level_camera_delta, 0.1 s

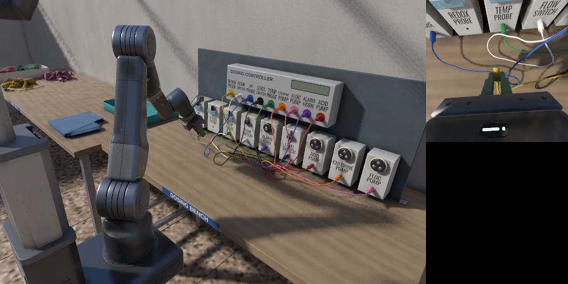R -47 522 1194, 40 83 40, 71 0 -70, 13. Base. Camera 615, 1 43 90, 100 -1 0

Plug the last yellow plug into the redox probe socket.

R500501503500500500487 B500500500
